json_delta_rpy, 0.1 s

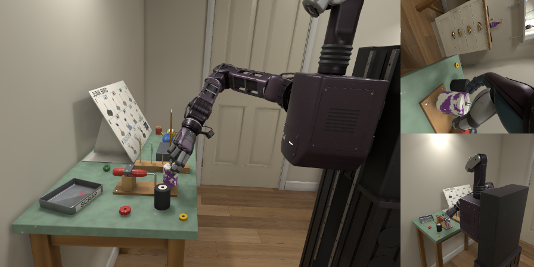R 432 -42 87, 55 12 -83, -20 98 1, 58, tips 12 4 105, 20 75 105, 5 75 105, -9 34 56, -18 33 50. Base. Camera 338 602 400, 3 -95 -30, -100 -5 7

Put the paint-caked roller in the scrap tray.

{"arm": {"position": {"x": 1.1, "y": 0.1, "z": -2.5}}}
